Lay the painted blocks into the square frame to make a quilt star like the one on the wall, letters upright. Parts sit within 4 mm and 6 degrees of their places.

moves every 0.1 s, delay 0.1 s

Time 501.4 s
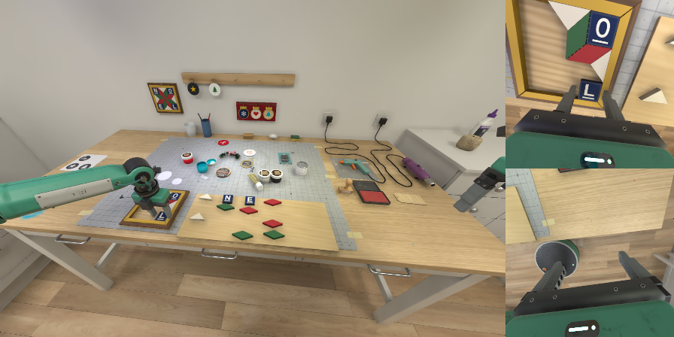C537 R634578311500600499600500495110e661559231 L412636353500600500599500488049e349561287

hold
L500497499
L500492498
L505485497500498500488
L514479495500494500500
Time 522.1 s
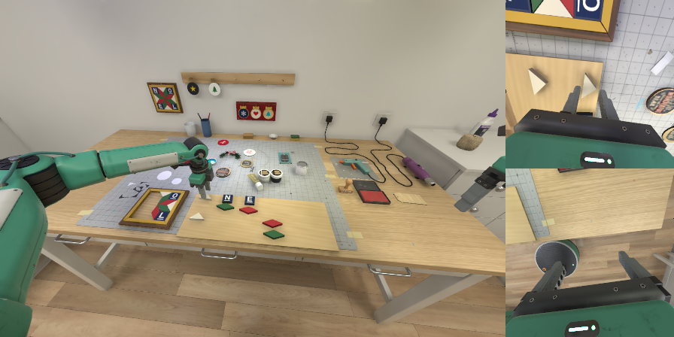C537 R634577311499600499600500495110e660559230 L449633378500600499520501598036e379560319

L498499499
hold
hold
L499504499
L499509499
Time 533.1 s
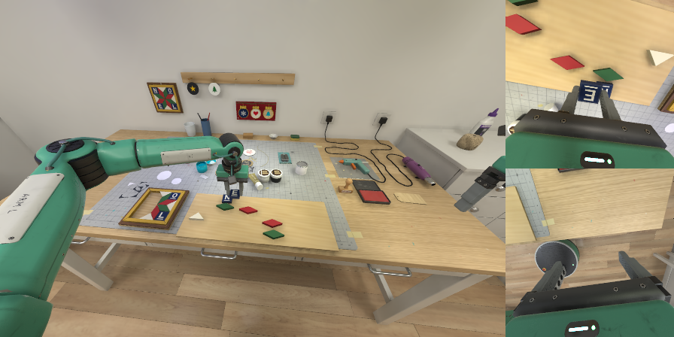C537 R634577311499600499600501495110e660559230 L474625369500600500400500509041e392556326

L430500488500501501500
L430500488
L430499488e451498461
L430499488e455499459
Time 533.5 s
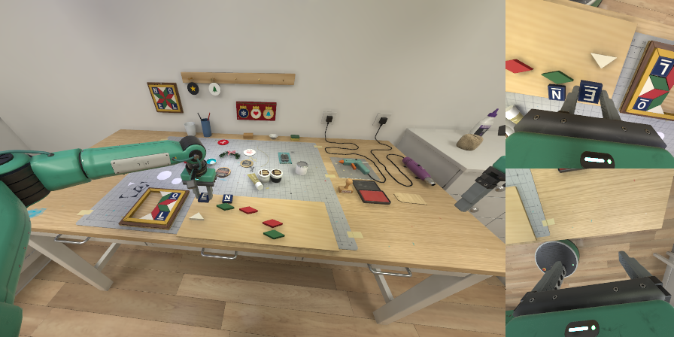C537 R634578311499600499600501495110e660559230 L445625364499600500401499510041e369557311

Re500500503 L430500489500501500500e460500458
L429503488e464504457
Re500502504 L431504489e468504457
L431506489e473502458
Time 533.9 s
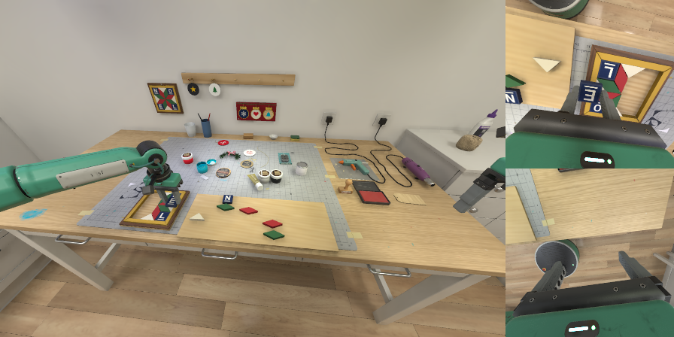C537 R634578311500600499600500495110e661559230 L415627360500600500401500511041e352558292

L435509489500501501500
L445509491
L457510493
L473508495
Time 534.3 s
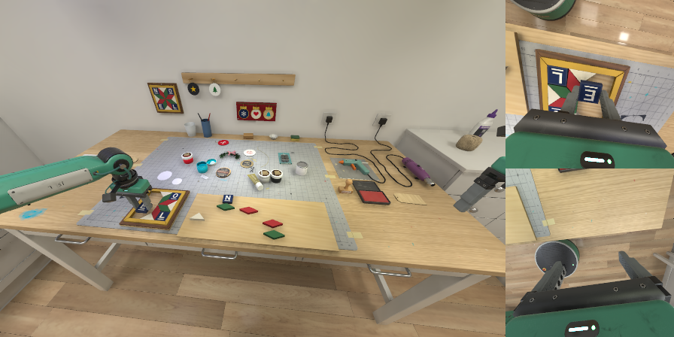C537 R634578311500600499600500495110e661559231 L391631357499600500401499512041e344560277

L487505497
hold
hold
hold
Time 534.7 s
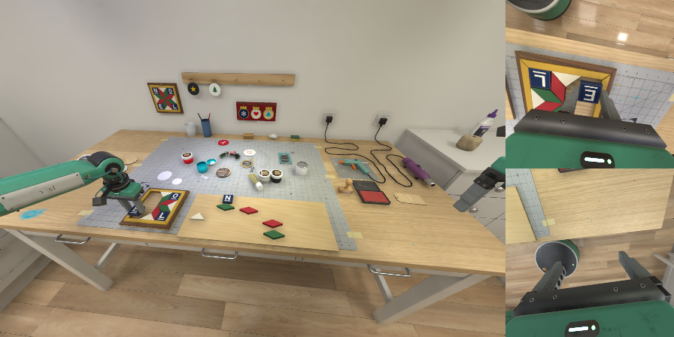C537 R634578311500600499600500495110e661559231 L387632356499600500401499512041e344560275

L500499499
hold
L501499499
hold
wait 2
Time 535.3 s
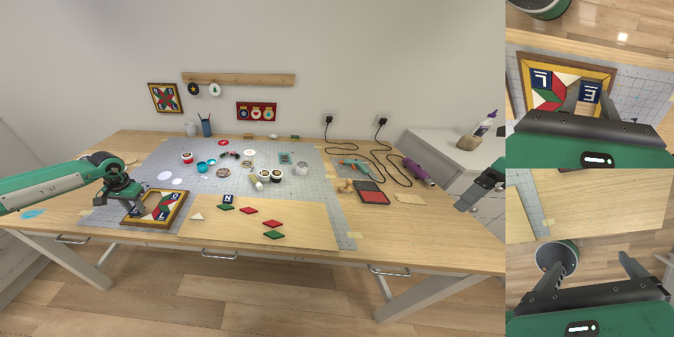C537 R634578311500600499600500495110e661559231 L387632356499600500401499512041e344560276

L500503500
L500507500
L500508500
L499507499
L498504498
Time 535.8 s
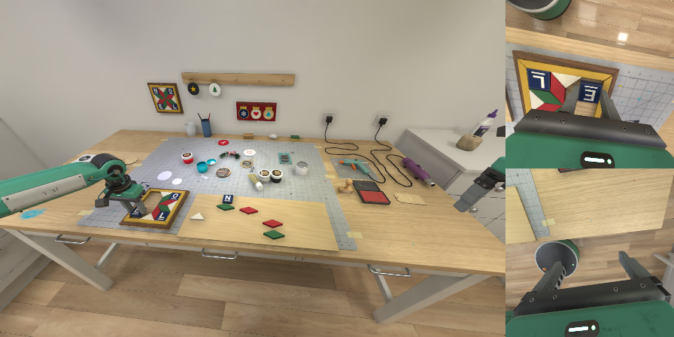C537 R634578311500600499600500495110e661559231 L388635357499600500401499512041e344561276

L498501496
L498500496
L498500497
hold
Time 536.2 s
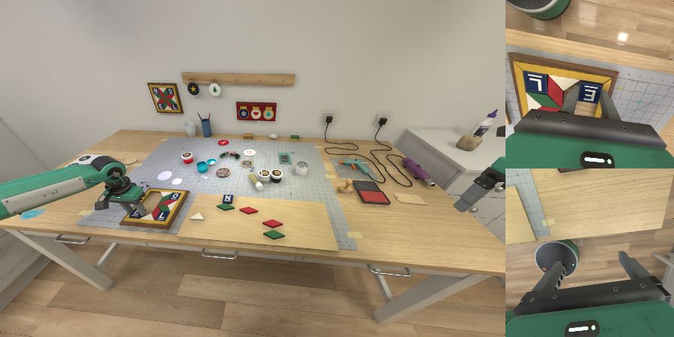C537 R634578311500600499600500495110e661559231 L387636356499600500401499512041e343561275

hold
hold
L500499499499500500510
L500499499500500500508
hold
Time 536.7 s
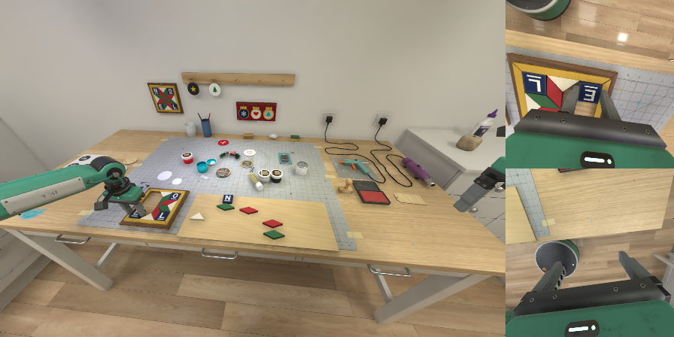C537 R634578311500600499600500495110e661559231 L387636356499600499401499512051e344561275

L500499499500500500500
L500496499
L501491499500501500500
L507485498500503500488
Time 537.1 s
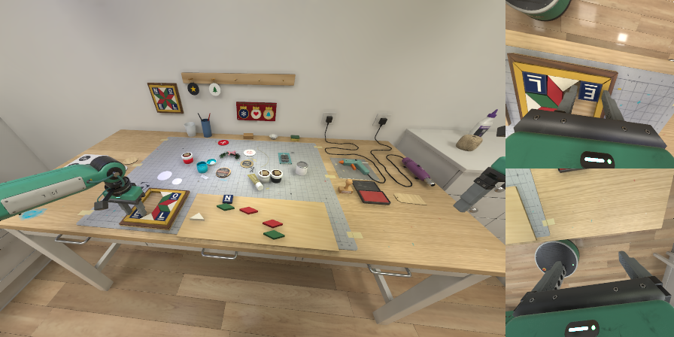C537 R634578311500600499600500495110e661559231 L387635355499600499401499512049e343561275

L516479496500507500500
L530479494500513500500
L546483491500520500500e508493517
L558488490500525500500e512491525
